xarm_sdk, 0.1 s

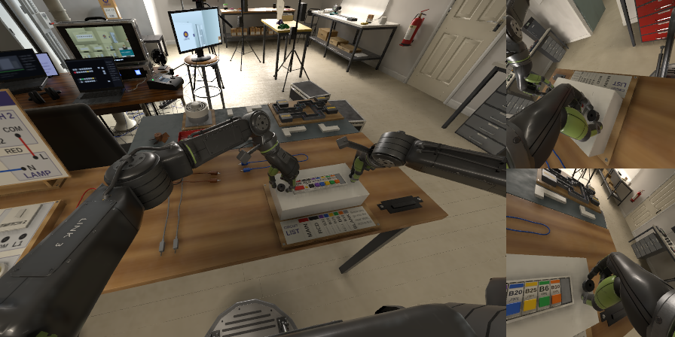R 456 -422 97, -1 1 -100, 84 -55 -1, 17, tips 13 24 124, 16 69 126, 7 44 64, -10 42 56, -22 41 51. L 443 -163 96, 1 0 -100, 58 81 1, 17, tips 19 -25 125, 15 -69 126, 7 -45 63, -10 -42 56, -22 -41 52. Camera 103 -16 563, 68 -11 -73, -16 -99 0
right.set_servo_cartesian([455.8, -421.6, 96.8, -179.2, 0.0, 56.8])
right.set_gripper_position(154)
right.move_thumb(12.7, 23.9, 124.3)
right.move_index(15.6, 68.6, 125.8)
right.move_middle(6.9, 44.0, 63.7)
right.move_ring(-9.7, 41.9, 56.3)
right.move_little(-22.0, 41.3, 50.8)
left.set_servo_cartesian([443.2, -163.0, 96.4, 179.6, 0.3, 144.3])
left.set_gripper_position(155)
left.move_thumb(19.0, -24.5, 124.6)
left.move_index(15.2, -68.9, 125.6)
left.move_middle(6.7, -45.1, 63.0)
left.move_ring(-9.9, -42.0, 56.4)
left.move_little(-21.7, -41.2, 51.7)

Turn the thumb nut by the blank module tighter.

right.set_servo_cartesian([454.7, -422.3, 97.5, -179.7, -0.1, 79.3])
right.set_gripper_position(176)
right.move_thumb(13.5, 21.1, 124.3)
right.move_index(15.6, 70.6, 125.8)
right.move_middle(5.9, 43.0, 72.7)
right.move_ring(-9.8, 40.4, 61.7)
right.move_little(-22.0, 40.3, 54.8)
left.set_servo_cartesian([442.3, -162.6, 96.4, 179.6, 0.3, 160.3])
left.set_gripper_position(180)
left.move_thumb(16.0, -22.5, 124.6)
left.move_index(15.2, -71.5, 125.6)
left.move_middle(6.7, -44.1, 71.0)
left.move_ring(-10.0, -40.6, 61.8)
left.move_little(-20.7, -39.2, 55.7)
